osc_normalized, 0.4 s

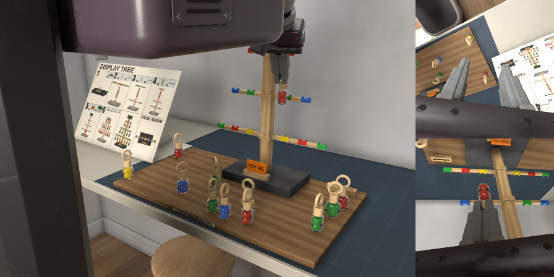R 416 -51 306, 48 13 -87, -29 96 -1, 4. L 274 384 341, 0 0 -100, 56 83 0, 46. Base. Camera -295 -415 432, 74 59 -32, 62 -78 -1

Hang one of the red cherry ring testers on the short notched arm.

[0.237, -0.065, 0.229, -0.011, -0.001, -0.377, 0.99, 0.002, 0.001, -0.001, 0.000, 0.000, 0.000, 0.02, 0.000, 0.000, 0.000]
